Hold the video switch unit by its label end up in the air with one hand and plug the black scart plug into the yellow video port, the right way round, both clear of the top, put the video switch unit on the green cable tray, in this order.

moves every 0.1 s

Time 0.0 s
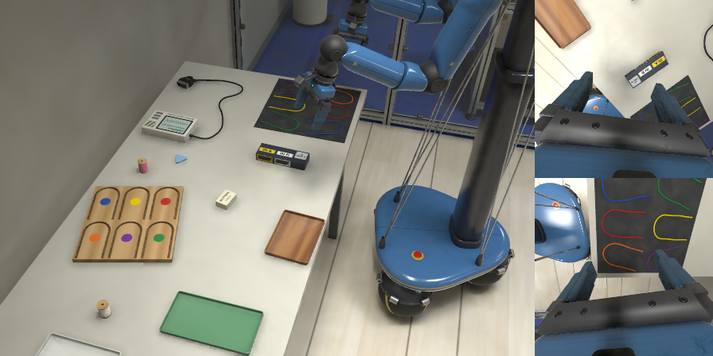C543 R566782713481597482402482506094e655744727 L527767605472596497456491589094e617739616

hold
R498501501501497501500 L500503502502495500500
R494502504503492504500 L499508504504488499500
R490504507505486507500 L498514507506479499500
R486505508507481508500 L497519510508472499500
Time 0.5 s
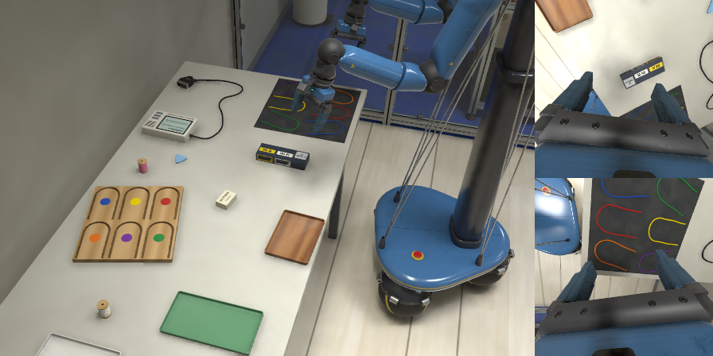C543 R563784715477596485404475489094e655744727 L526771607474597497436485576094e617739617

R484506510509478509500 L498522512509468498500
R482506511510476511500 L497523513509465498500
R481506511511475511500 L497523513509464498500
R482507512512475510500 L497523512509464497500
R482507512513475510500 L497523512509464497500
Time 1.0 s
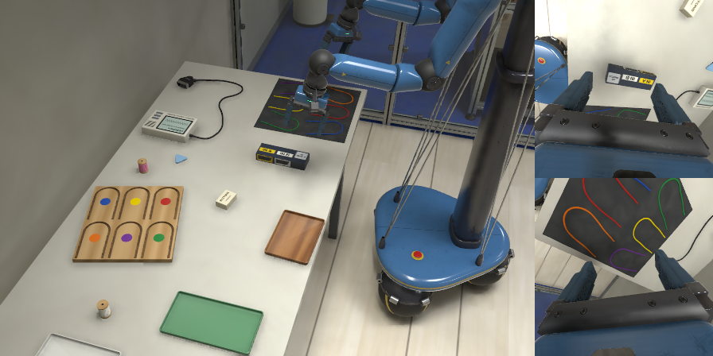C543 R553788721465593491426466442094e653744727 L525785614481598499403481517094e615739618

R482507511514475510500 L497523512508464498500
R482506511515475509500 L497523512508464498500
R483506511515475508500 L497523512507464497500
R483506511515476508500 L497523513507463497500
R483506511516477508500 L497523513507463497500
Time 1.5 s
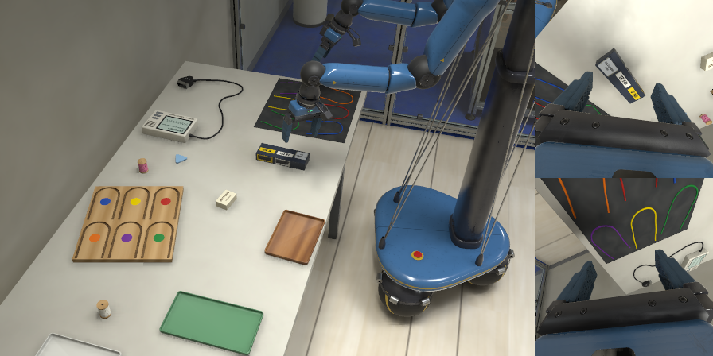C543 R544791726454589496463477410094e651743727 L523796620486599500412487454094e611737620

R484505510516479507500 L497522512506465497500
R486504509515481506500 L498521511505466497500
R488504507513483505500 L498519510504469497500
R490504506511486504500 L499516508504474497500
R492503506509489503500 L499512507503480498500
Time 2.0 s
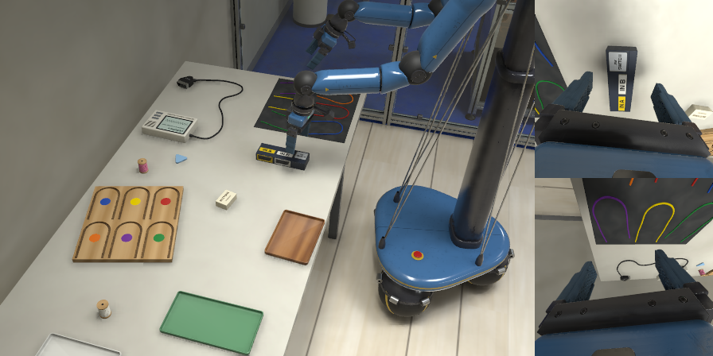C543 R536794731445583501500502400094e649743727 L522808626491600502457498410094e606735621

R493501505507492503500 L499509505502484499500
R496500502505495502500 L499506503501490499500
R499500500
R500500500
hold
L501499500500500500493
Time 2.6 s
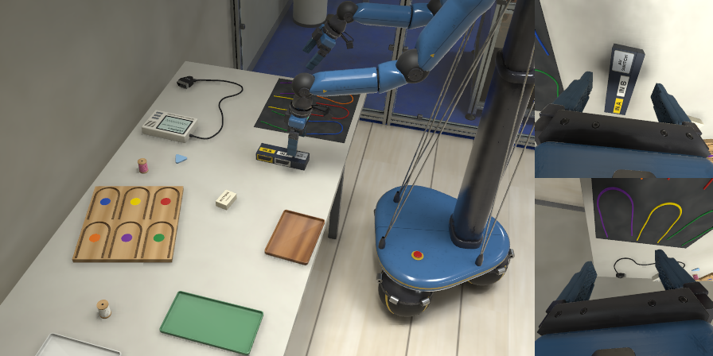C543 R534794732443582503507508401094e648743727 L521811628492600503468500405094e604734622

L500507500
L498519501500501500486
L497527501
L497530501
L498527501500501501500
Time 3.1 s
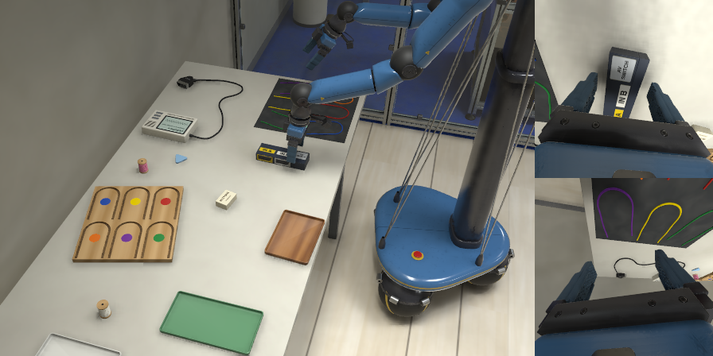C543 R535794732443582503507508401094e648743727 L520821628492600503467500405080e598730622

L498521501
L499513500500500500500
hold
hold
hold
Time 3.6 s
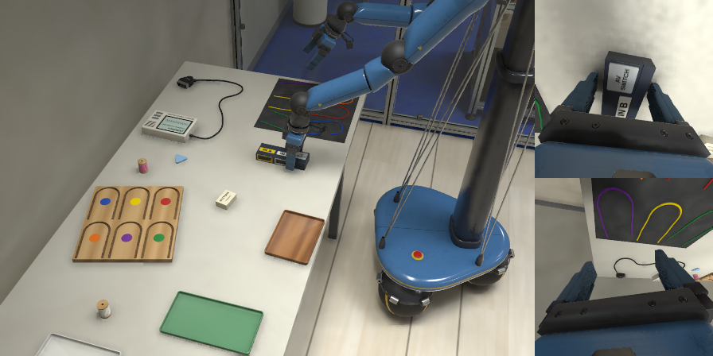C543 R534794732443582503507508401094e648743727 L520828628492600503467500406080e592726623

hold
L500500500500500500460
L500500500500500500460
L500499500500500500460
hold
hold
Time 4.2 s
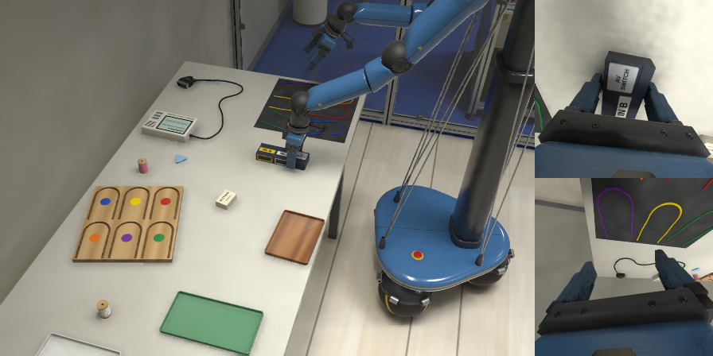C543 R535794732443582503507508401094e648743727 L520828628492600503467500406060e592727623

L500500500500500500460
L500500500500500500460
L500500500500500500490
L500497501500500500490
L500486501500500500490
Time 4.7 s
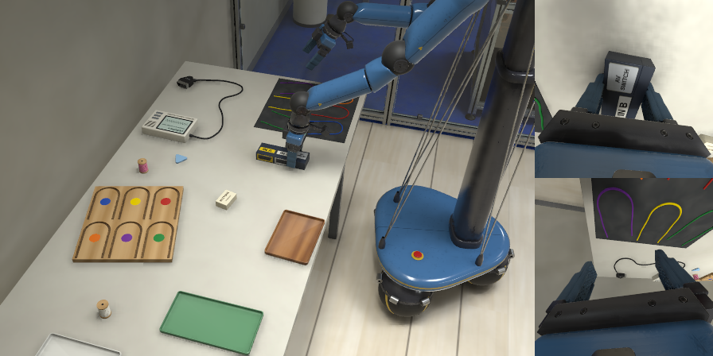C543 R534795732443582503507508401094e648743727 L520827628492600503467500406058e592727623

L499471500
L500457500500501501500
L501451502500505501500
L501462507500518502500
L499476512499530503500
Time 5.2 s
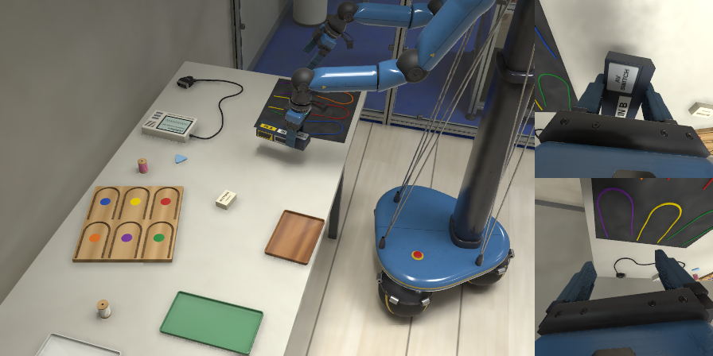C543 R535794732443582503507508401094e648743727 L520806630490599504450499414058e604734622

L499485514498534504500
L498488515499535505500
L499488514499535505500
L500487514498535506500
L500487514497535506500
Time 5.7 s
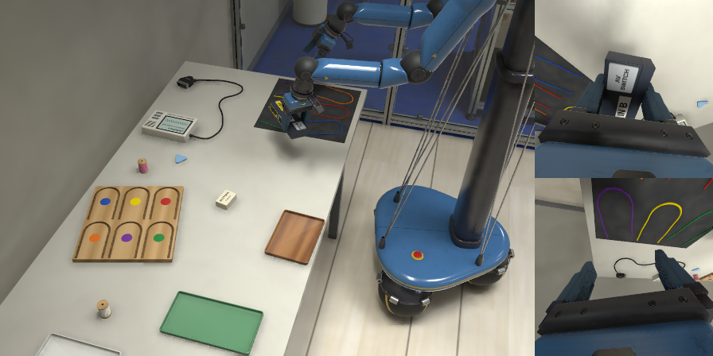C543 R534795732443582503507508401094e648743727 L519800637486599508410490458058e607735624

L500488514497535506500
L499488514497535507500
L499488514496535507500
L499487514496534507500
L499487514496534507500
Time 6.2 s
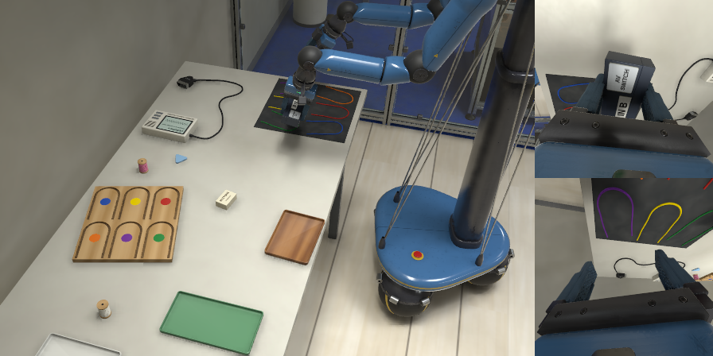C543 R534794732443582503507508401094e648743727 L519793645480597513405478523058e609736625

L500488514495535508500
L500488514495534508500
L499487514495534508500
L499487513495534509500
L499488513494532509500
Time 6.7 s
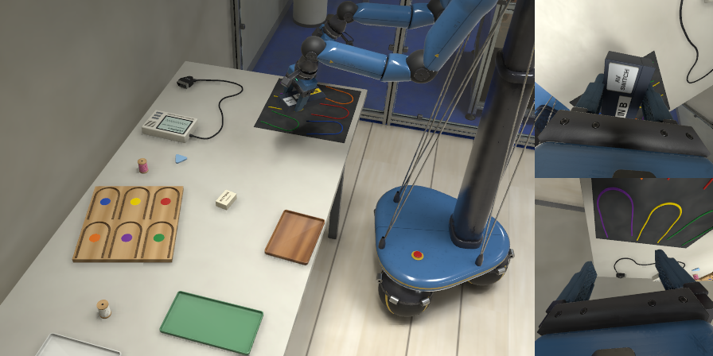C543 R534794732443582503507508401094e648743727 L518786653474595518450471581058e611737627

L500490512494529508500
L500490510495525507500
L500492509496521506500
L500494507497516504500
L500495505498511503500
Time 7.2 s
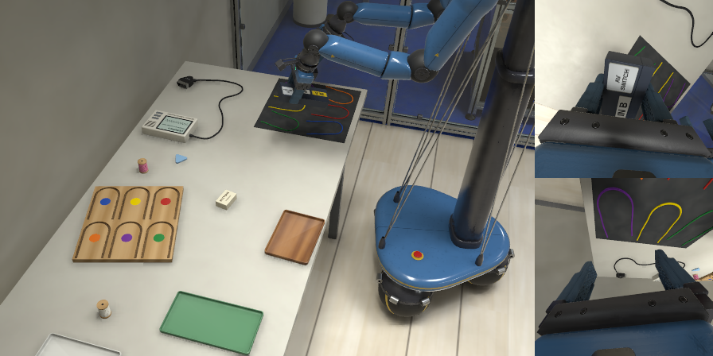C543 R535794732443582503507508401094e648743727 L518782658472594521489475596058e612737628

L500497502499506502500
hold
hold
L501499500
B499499501
B498495503
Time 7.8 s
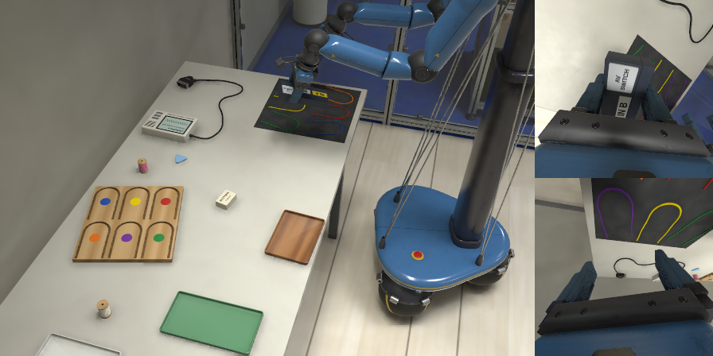C543 R535794732443582503507508401094e648743727 L518782658471593521493476597058e612737628

B497490505
B495484508
B492479510
B491474513
B490471515
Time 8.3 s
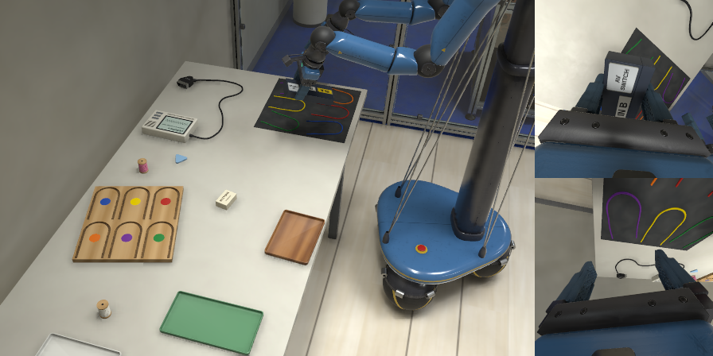C543 R537794737443582501511508401094e650743736 L524782663470593520489476596058e618737635

B488467517
L500499500 B487463519
B486459521
B485456523
B484454524
